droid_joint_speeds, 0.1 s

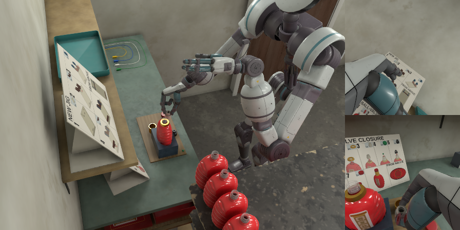R joints 35 23 -27 125 -1 -93 84, 666 -118 960, 34 37 -87, 74 -68 1, 6, tips 21 38 153, 25 75 155, 9 55 87. L joints 53 18 -22 141 5 -72 94, 633 24 1383, 61 -78 -14, -77 -54 -35, 119, tips 21 14 152, 30 -130 154, 6 -130 154. Torso joints 515. Base. Camera 1239 911 2188, -34 -59 -73, -88 48 3

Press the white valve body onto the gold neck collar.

[0.42, -0.20, -0.06, -0.04, 0.08, -0.40, -0.10, 1.00, 0.000, 0.000, 0.000, 0.000, 0.000, 0.000, 0.000, 0.000, -0.015, -0.03, 0.01, 0.00, 0.00, 0.00, 0.02, 0.00, 0.00, 0.000, 0.000, 0.000, 0.000, 0.000, 0.000, 0.000, 0.000, 0.000, 0.006, 0.000, 0.000, 0.00]
